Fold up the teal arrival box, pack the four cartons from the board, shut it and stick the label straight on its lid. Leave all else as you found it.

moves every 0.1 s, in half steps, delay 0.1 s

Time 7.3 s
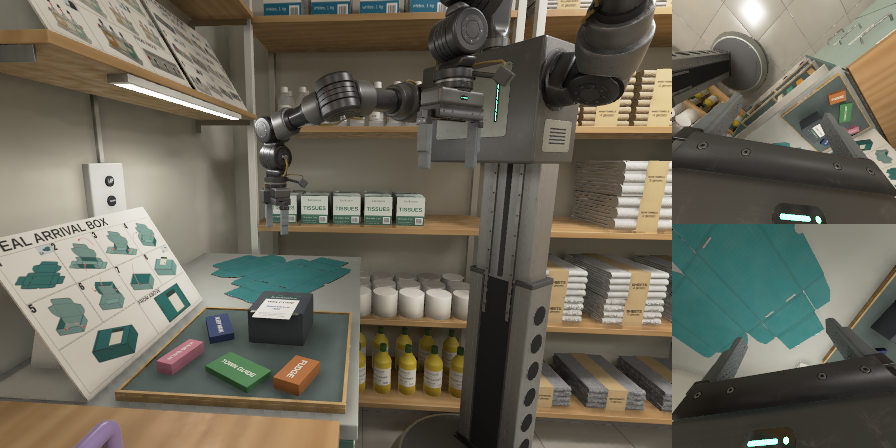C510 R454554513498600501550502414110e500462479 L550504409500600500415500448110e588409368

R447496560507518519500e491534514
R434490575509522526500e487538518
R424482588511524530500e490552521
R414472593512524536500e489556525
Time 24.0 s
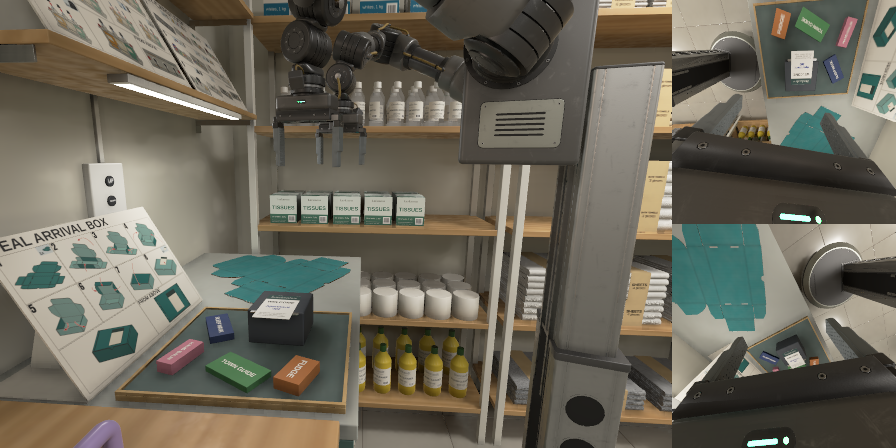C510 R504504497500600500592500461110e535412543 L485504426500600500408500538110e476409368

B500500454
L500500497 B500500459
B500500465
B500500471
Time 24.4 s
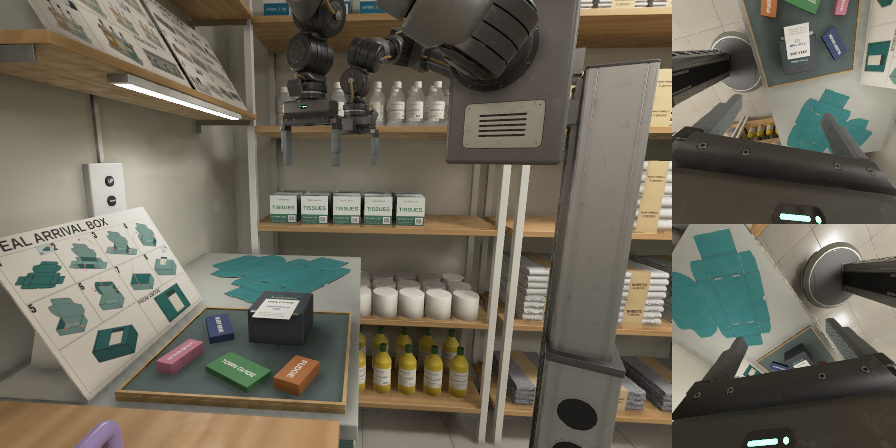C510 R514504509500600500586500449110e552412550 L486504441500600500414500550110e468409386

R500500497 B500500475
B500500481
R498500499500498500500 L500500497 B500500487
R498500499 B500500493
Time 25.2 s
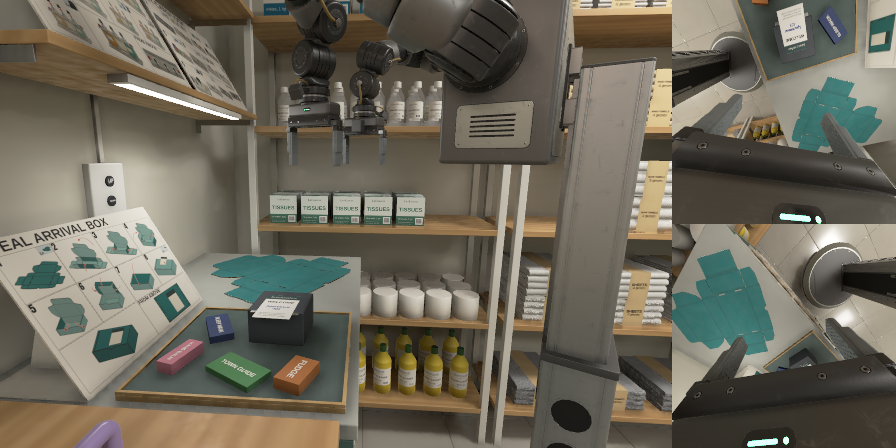C510 R520504514500600500582500443110e562412554 L487504449500600500418500557110e465409397

hold
hold
R500508500e500508500 L500508500e500508500
R500522500e500524500 L500522500e500524500
R500540500e500540500 L500540500e500540500
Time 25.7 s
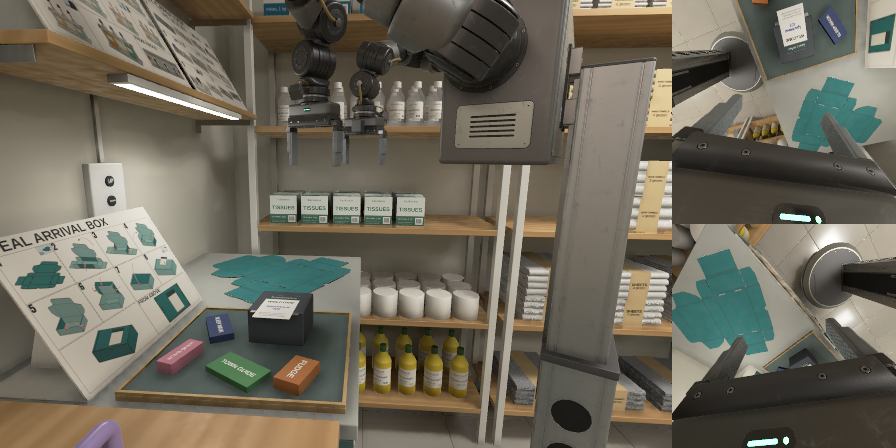C510 R520504514500600500583500444110e562413554 L487504449500600500418500557110e465410397

R500552500e499550502 L500552500e499550502
R500558500e496554502 L500558500e496554505
R500550500e497548500 L500550500e497548503
R500544500e500544500 L500544500e500544500
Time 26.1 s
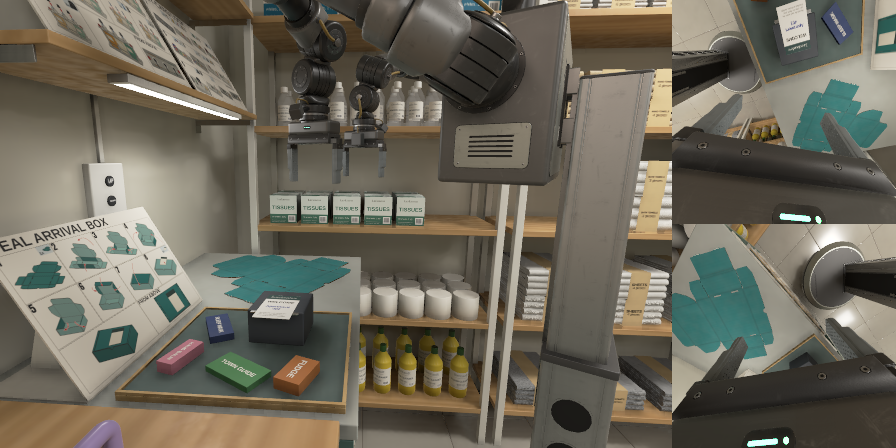C510 R520515514500600500583500444110e562423554 L487515449500600500418500557110e464420398

R501538498e501540498 L500538500e501540498
R501532498e504536498 L501532498e503536497
R500518500e504524498 L501518498e504522495
hold
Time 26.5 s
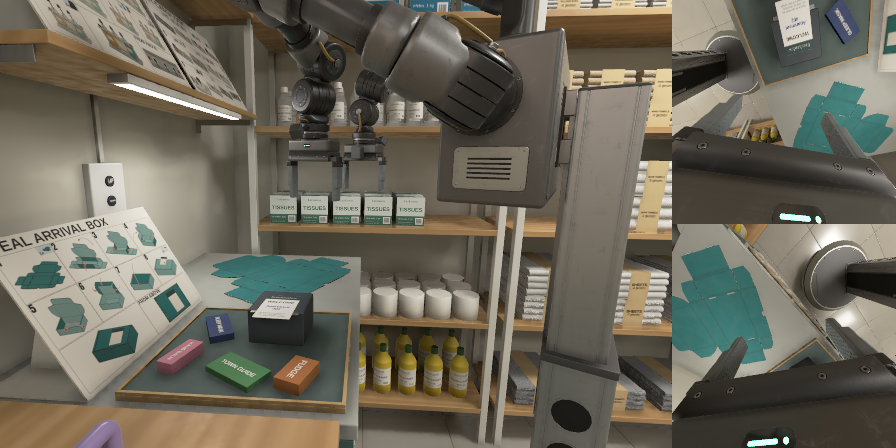C510 R520523514500600500583500444110e562431554 L487523449500600500418500557110e464429398

hold
hold
hold
R482532527502500504460 L476530532505504504460
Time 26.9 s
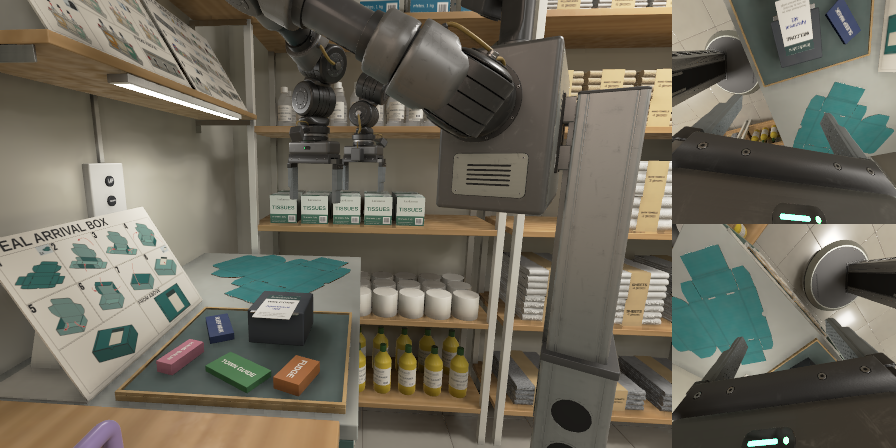C510 R520524514500600500583500444110e562432554 L487524449500600500418500557110e465429397

R465562554504500508460 L453560562509508508460
R454578571505500509460 L440576578511510509460
R451578574507500511500 L437576581511510512500
R455576569507500511460e491552516 L440574578512510513460e490556552
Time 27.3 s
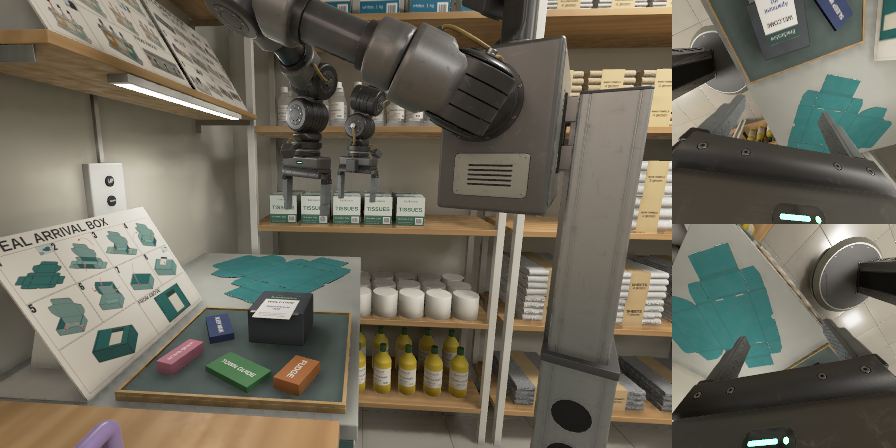C510 R514534523496600502583505444095e561440557 L480534459496600505420494560095e462438404

R457574566507500511460e493552515 L444572573512510513460e494556550
R459572565508500512460e493556515 L445570571512510513460e494558545
R456574568507500514460e493558515 L443572575512510513460e497564544
R453574568505500512463 L438572576512510513463e500564544
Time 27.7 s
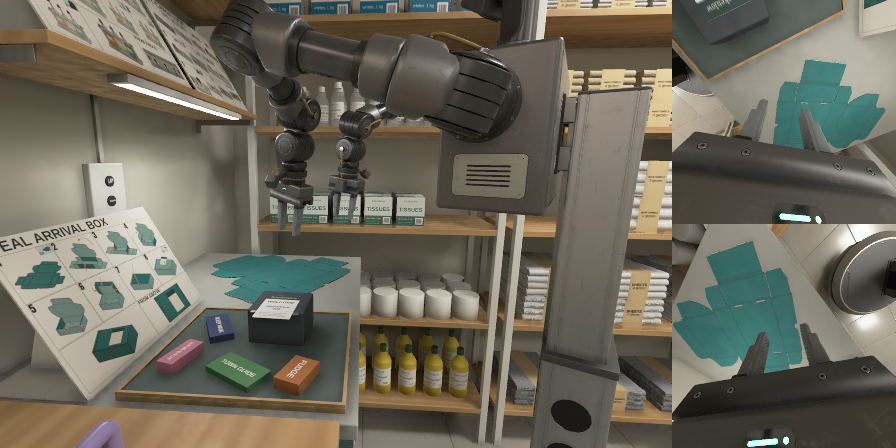C510 R505550537489599506582513444038e559452561 L468549475489598513426483565037e460450415

R454576571507502511500 L440574578511510512500e504566545
R455574569507502511500e494572510 L441572576511508515500e510566547
R456574565505500512500e498582512 L443572575511508515500e509580542
R460576563505500512500 L445572571511510515500e510588537
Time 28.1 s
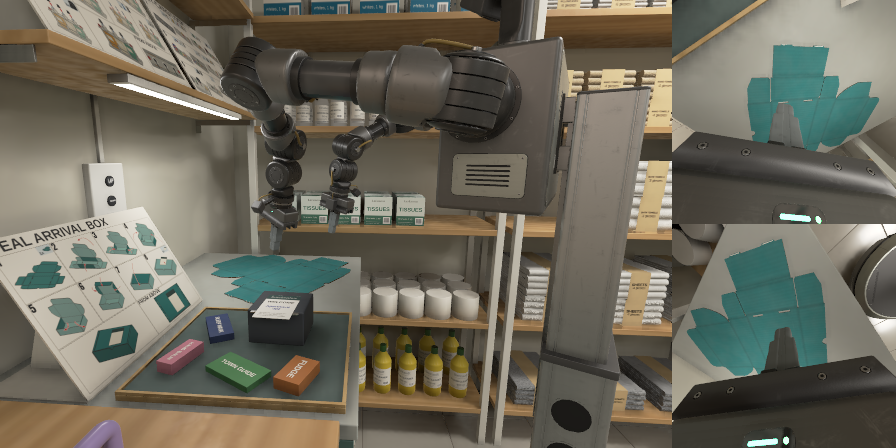C510 R495565552482598510580521444000e557465562 L455564491482596521432472568000e461464425

R462582557507500511500 L448580566511508512500
R471592541e492590491 L459592552508506509500e521598531
R482596524503500505500 L474600531505504507500e522600524
R494584510 L488590514
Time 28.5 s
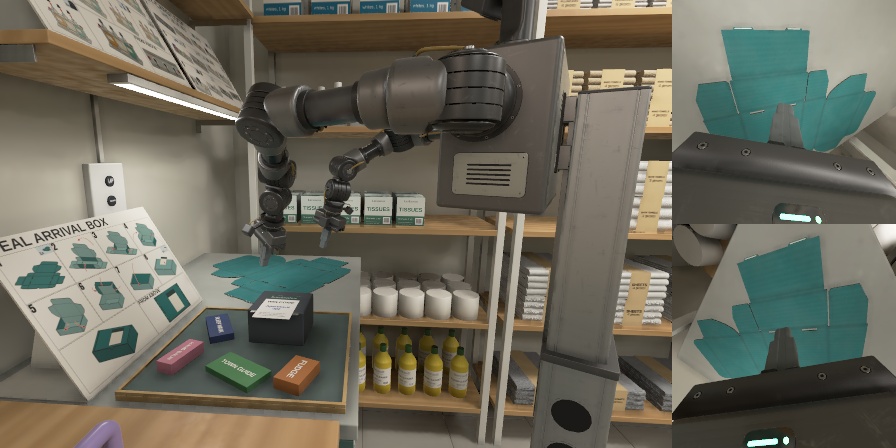C510 R487582563476596513579528445000e555481562 L445581504476593528439463570000e465482433

R499562502 L496566505
R501544498 L501546498
R501532498 L501532498
R498518499 L500518500
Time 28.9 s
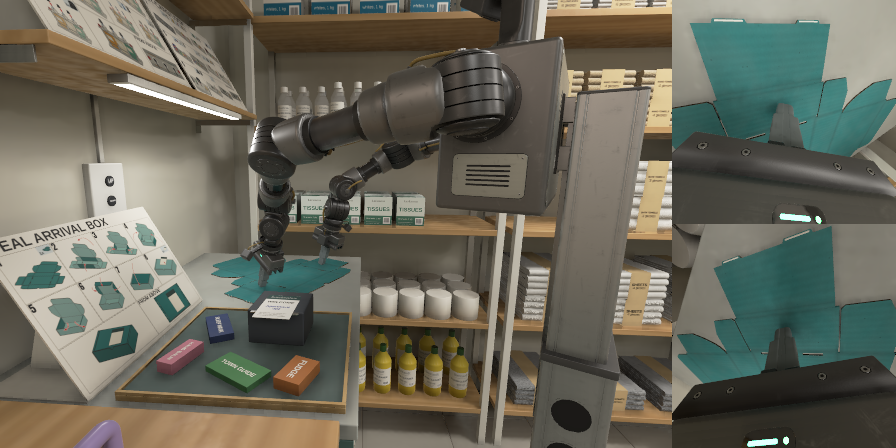C510 R487597564474596514579529445000e554494559 L443597506475592529440461570000e468496436

hold
hold
R515514494 L518516494
R532516490498498499500 L537518490498498499500
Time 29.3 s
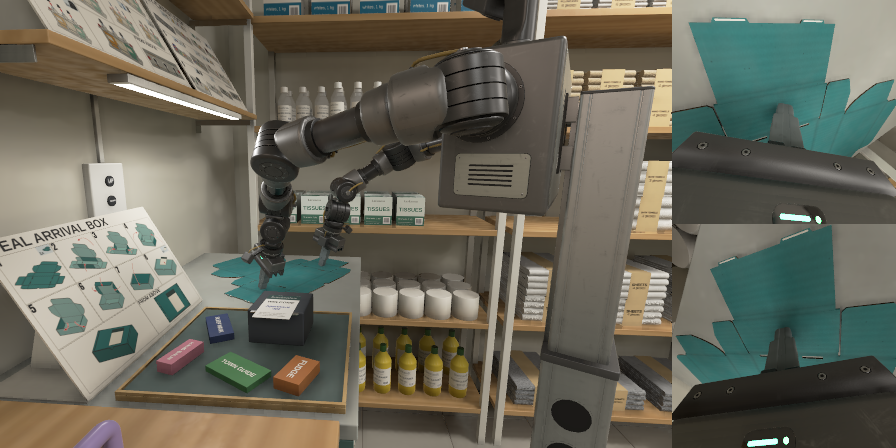C510 R487598564474595515578530446000e554495558 L444597506474592530440460570000e469497436

R544518488497496497500 L554518483500496497500
R549518489498494496500 L561520481498496496500
R552518491498494496500 L565520482497496497500
R549520494498494496500 L563520485497496497500e503506503
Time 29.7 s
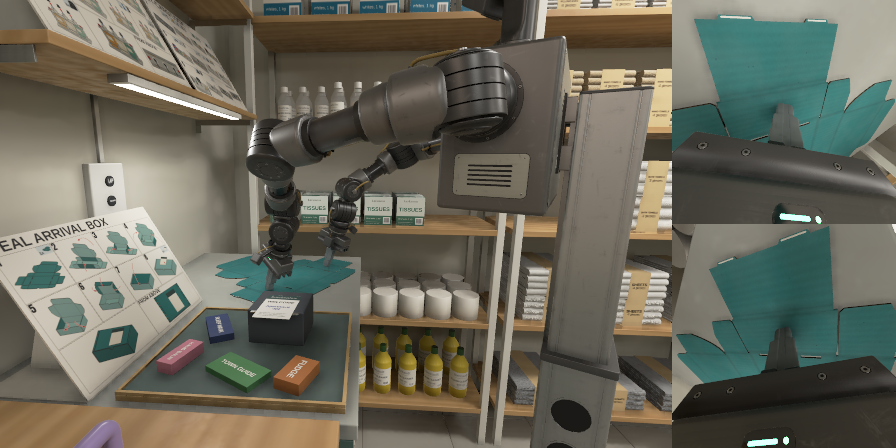C510 R492597563472595514579531448000e559493563 L451597503472591530439459567000e467496433

R546518495498494496500 L564520483497494495500e503504503
R546518495498492496500 L562520482497494495500
R546520495498492496500 L566520480497494495500
R545520493498492496500 L566520480497494495500
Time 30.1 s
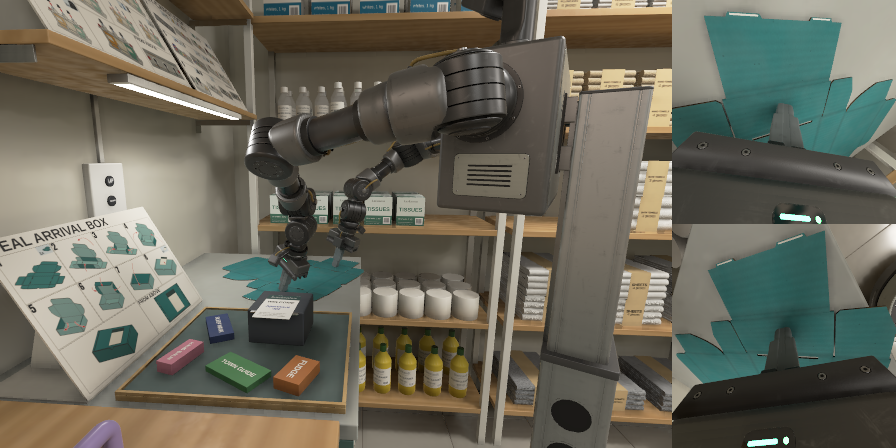C510 R500597561472595513582531451000e565492568 L461597500470591529436458564000e467496433

R545520493498492496500 L564520480497494495500
R546520492498492496500e534516518 L562520482497494495500
R545520490497494495500 L562520479497494495500
R549518489498496493500 L561520481497496495500
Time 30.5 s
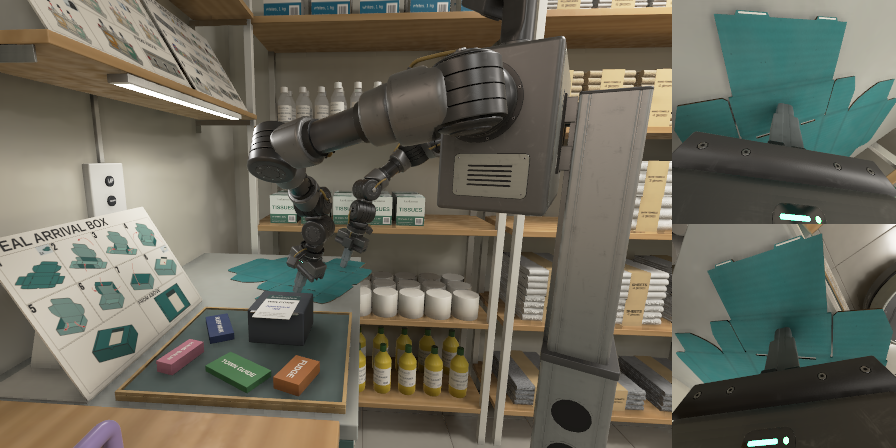C510 R507597560470595511584532456000e571492573 L472597497469591527433458561000e468498434

R550518490500496494500 L559520482497498495500e512516513
R546514489497496495500 L550516484495502496500e513508516
R518496479488496493500 L520496488487522500500
R486476467479496490500 L480476493476544506500
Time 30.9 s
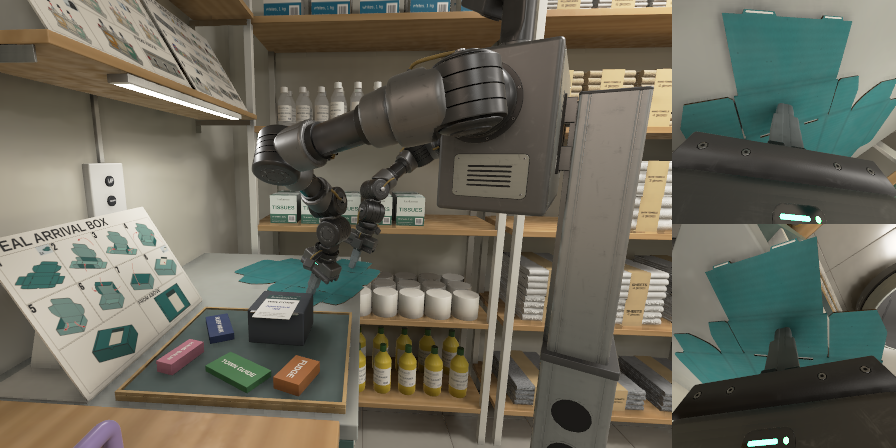C510 R515597558471595510585531458000e577492576 L482597493469591526431459560000e470499437

R452476452472496490500 L443474499470564511500
R438486440468496489500 L429484498468576513500
R432498432465496489500 L424492497466582513500e491466495
R435504435466496487500 L425494499466584513500e494480495
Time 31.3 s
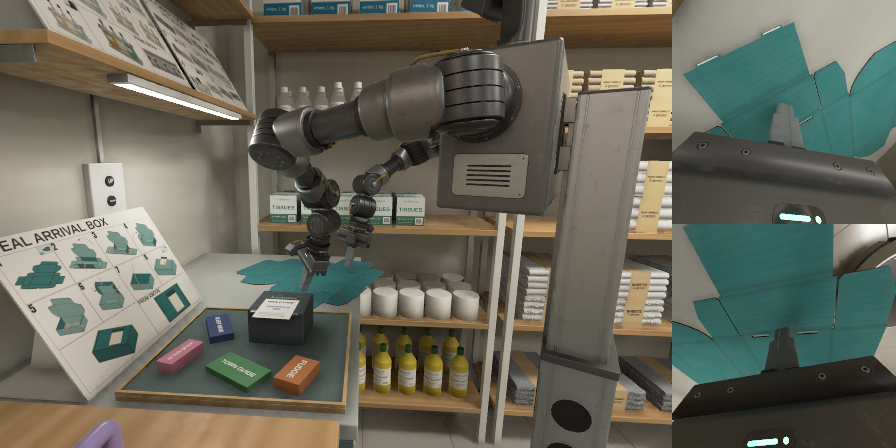C510 R508594549478597492588517456000e571491573 L474594493472594521466470589000e468490437

R450508445475496489500 L428496502467582511500e495492493
R468512455487498494500 L431498502471580510500e497502497
R486518473494500498500 L448506500476562506500e501510498
R496518489 L467514499485540506500e504516501
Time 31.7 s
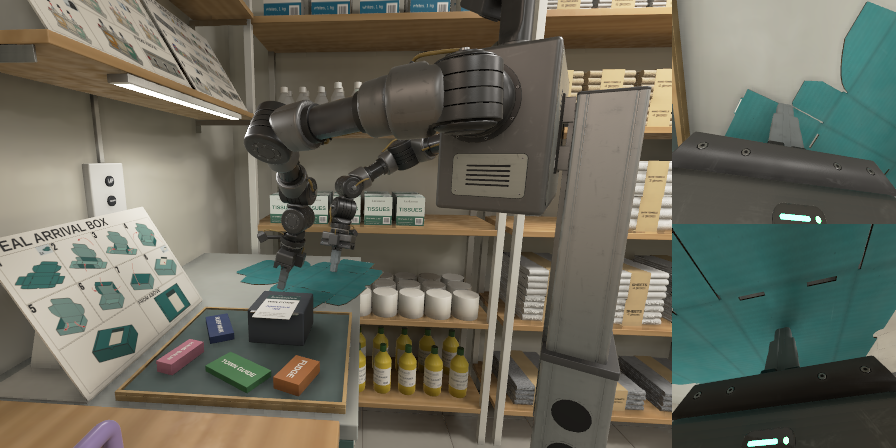C510 R497596537485595474590502457000e559495563 L458593493475596514525493597000e467487436

R500518500 L487512500493520502500e503514500
R502518501 L497506500
hold
hold
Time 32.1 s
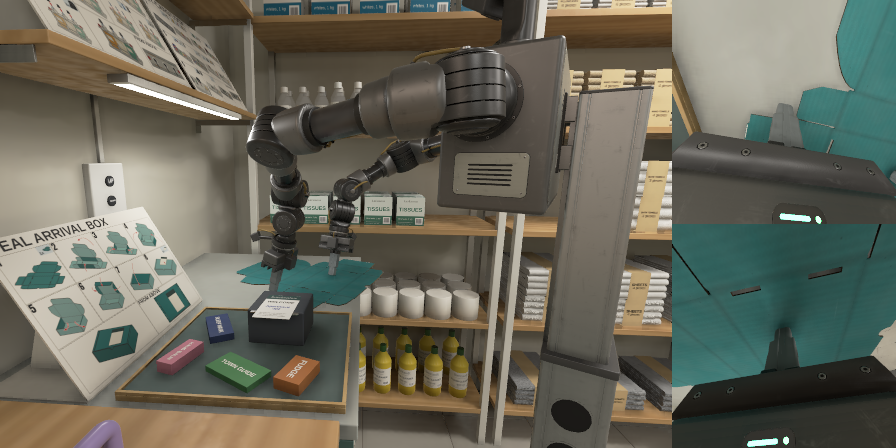C510 R497597535485595473590502457000e558497562 L454594492476596512543500590000e468490436

hold
R502518501
hold
hold
L497504503
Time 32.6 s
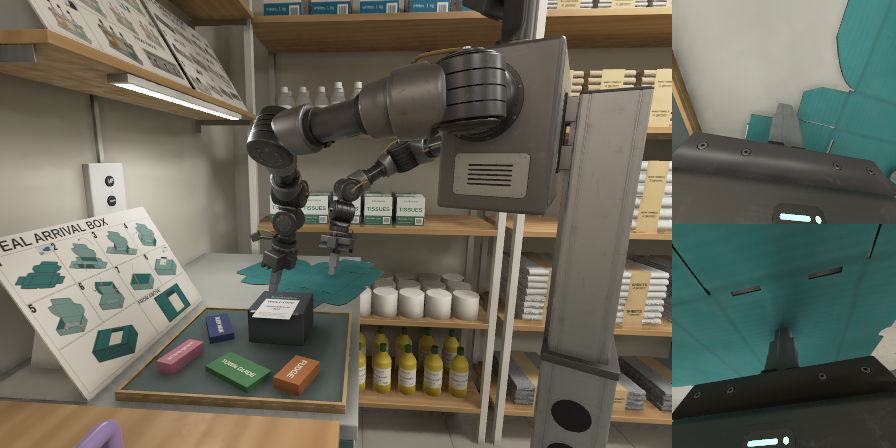C510 R497597535485595473590502457000e558497562 L454595492475596512543500590000e467490436

L496506505
hold
hold
hold
L491512514500504500500e506518508
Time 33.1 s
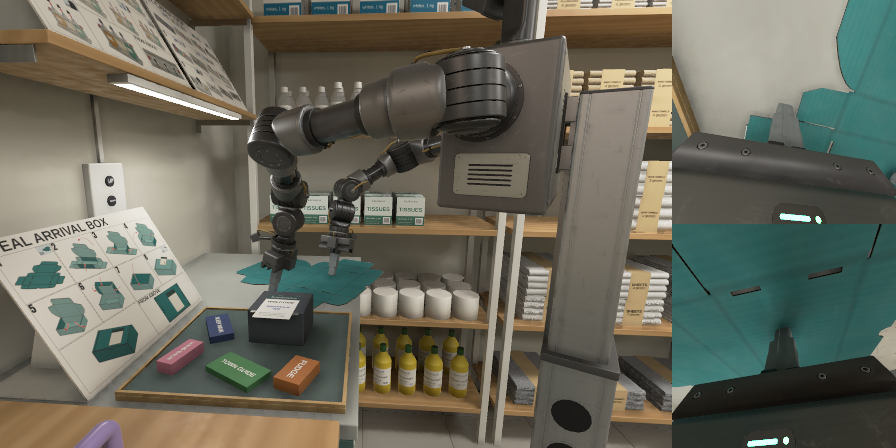C510 R497597535485595473590502457000e558497562 L454595493475596512543500591000e468490436

L485524524499508502500e514532509
L489524519e512530507
L494512510
L501506511
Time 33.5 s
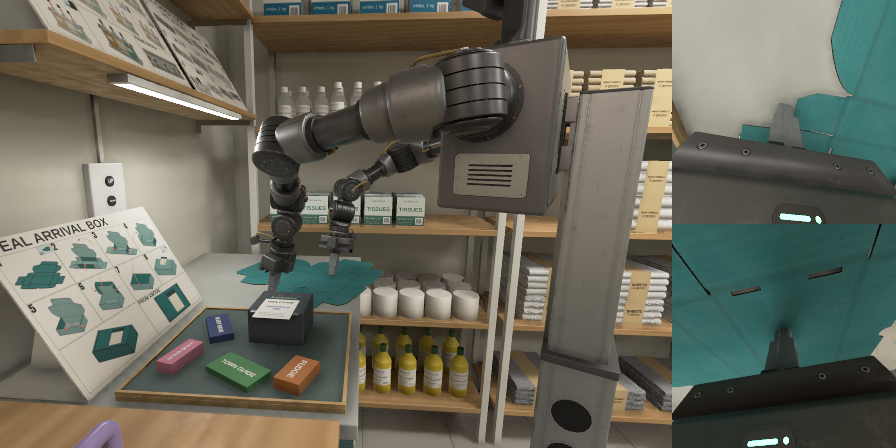C510 R497597535485595473590502457000e558497562 L452598496475596512546500589000e470495438

L504504517
L506494518
L503482515501500498500
L503470515
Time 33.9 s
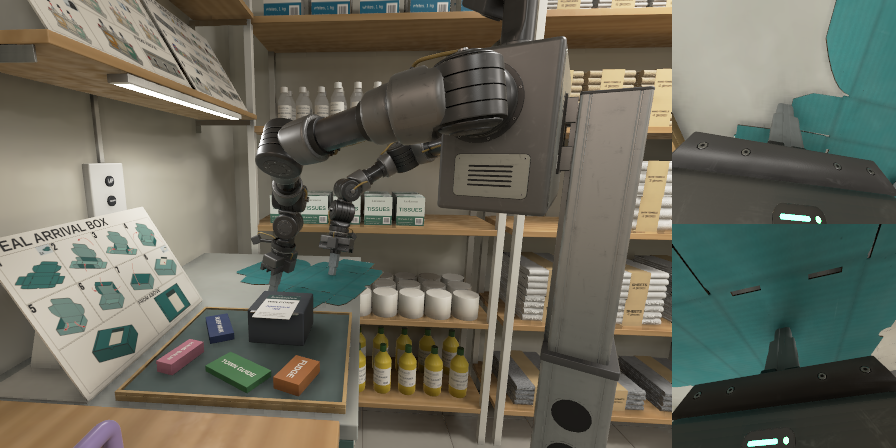C510 R497597535485595473590502457000e558497562 L453598497475596512546501589000e471495439

L507468516
L509472521
L511476525504500498500
L514480530508500496500
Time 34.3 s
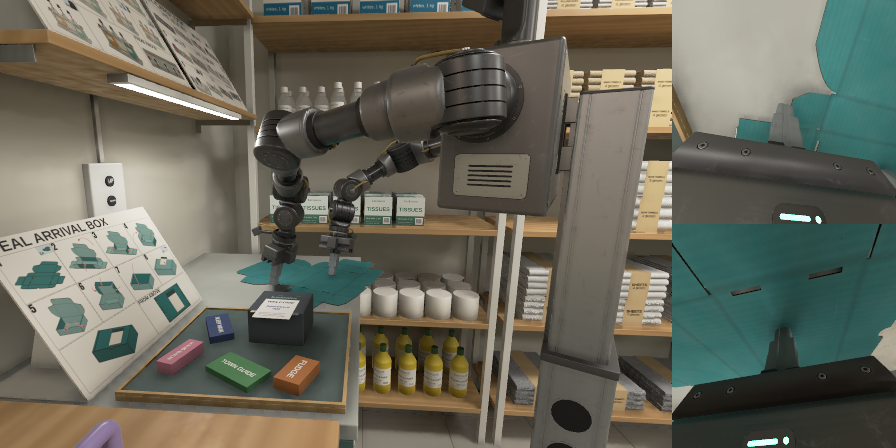C510 R497597535485595473590502456000e558497562 L453591499475596512546501589000e470491440

L518484538511502493500
L523490548512502492500
L526500553512500492500
L526508553511500493500
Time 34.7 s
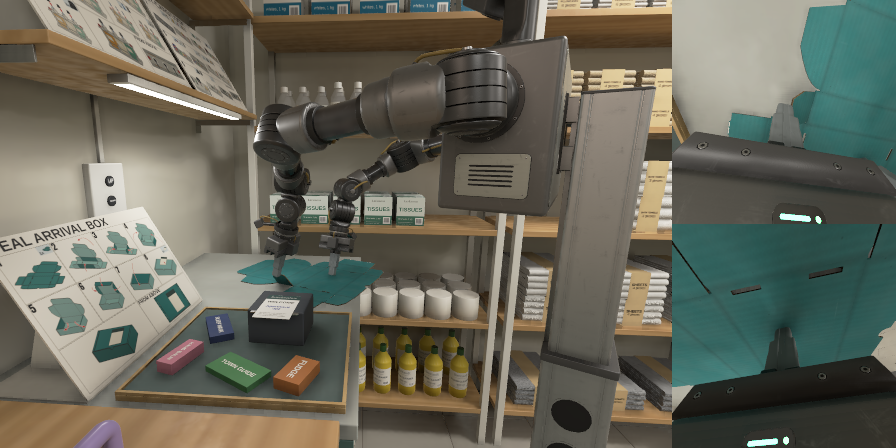C510 R497597536485595474590502456000e558497562 L456586504477596518546495589000e470489440

L520508545511500493500
L519512540508500496500
L516520540504500498500
L518528541
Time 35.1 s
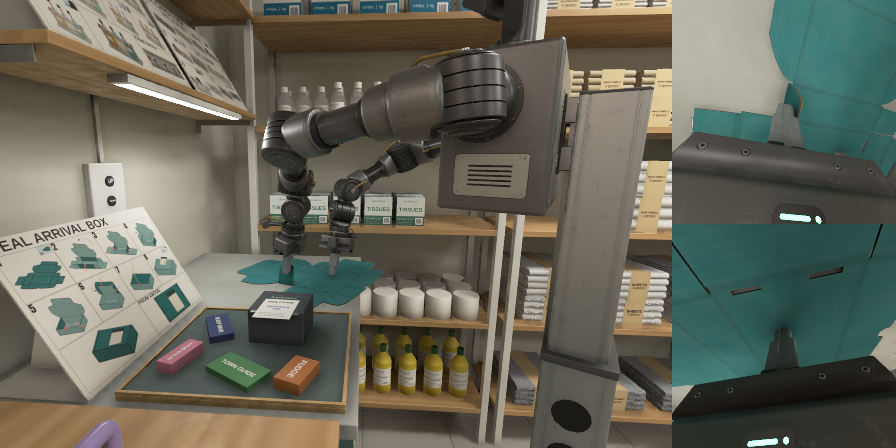C510 R497597536485595473590502456000e558497562 L461588514481595524545487588000e473492444

L514536536
L511538525
L506536515
L501524508
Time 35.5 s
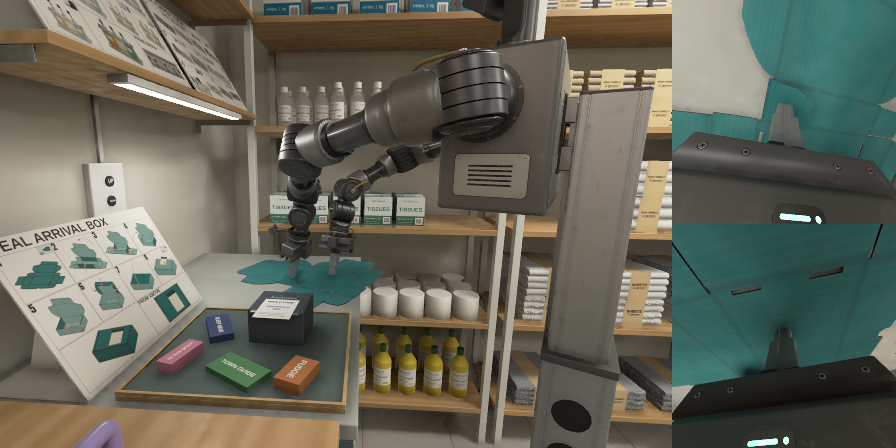C510 R497597536485595473590502456000e558497562 L465594521481595524545486588000e481498450

L497508503501496498500
L492480491504482495500
L487454478506462490500
L489450467507442482500e457470461
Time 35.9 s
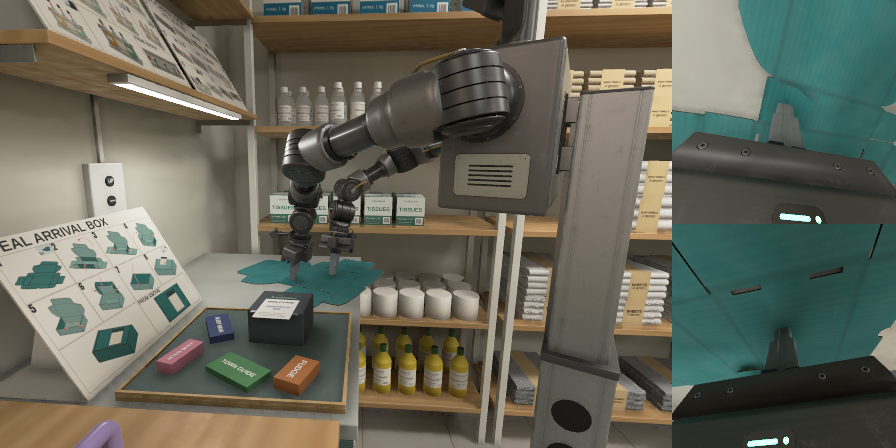C510 R497597536485595473590502456000e558497562 L465595521481595525541485590000e481499450

L501468464506426477500e470488467
L508480465506418474500e478502474
L511484468505418475500
L517490470506418477500
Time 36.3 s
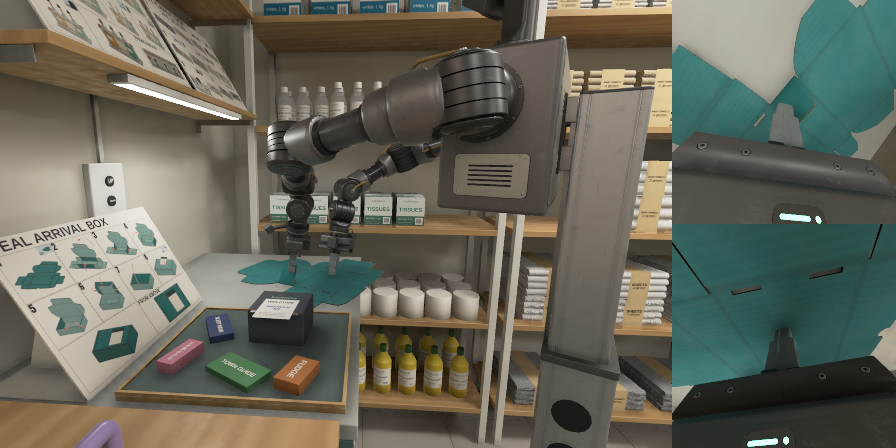C510 R497597536485595473590502457000e558497562 L465587513484596521490477597000e474496443

L524496471506418477500e487514478
L536502473504416477500e494518485
L548506477504420477500e499526489
L574512484503436481500e507530495
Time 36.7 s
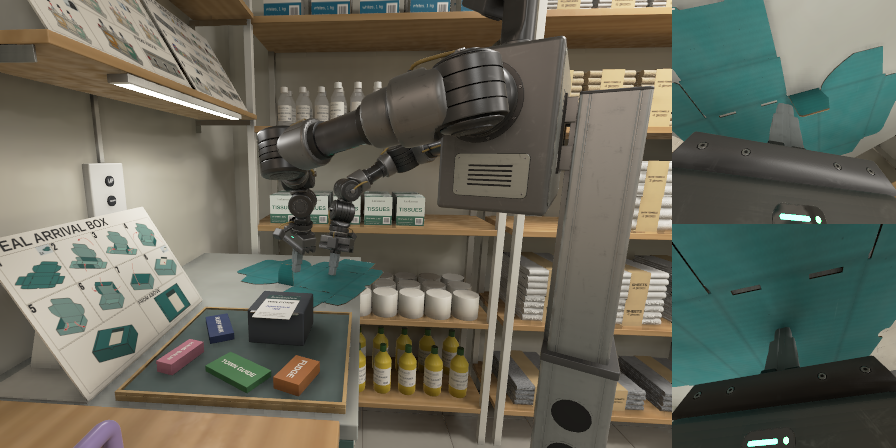C510 R497597536485595473590502457000e558497562 L471585507489598517434479572000e471499438

L597514490502456488500e514516512
L612516497500478494500e522502529
L615518500500492497500e531492544
L614518501e538498548
